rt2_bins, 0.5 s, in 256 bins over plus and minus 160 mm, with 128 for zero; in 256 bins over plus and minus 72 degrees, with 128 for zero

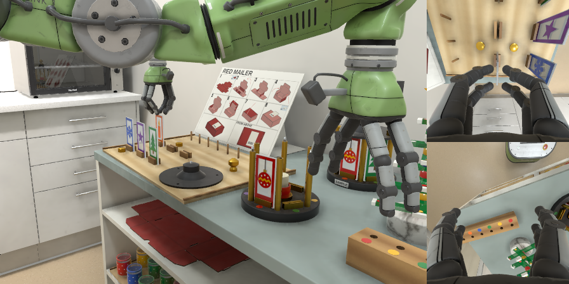R 485 -329 176, 0 0 -100, 0 100 0, 126, tips 18 -74 147, 18 74 147, -18 74 147, -18 -74 147. L 390 554 134, -1 -1 -100, -96 -29 1, 14, tips 18 15 146, 18 -15 147, -18 -15 147, -18 15 147. Base. Camera 145 -712 353, 32 91 -25, 94 -33 1

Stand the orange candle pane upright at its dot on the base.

0 128 128 128 128 128 128 0 128 128 128 128 128 128 128 128 128 128 128 128 128 128 113 128 127 128 226 128 128 128 128 128 128 128 128 128 128 128 128 128 128 128
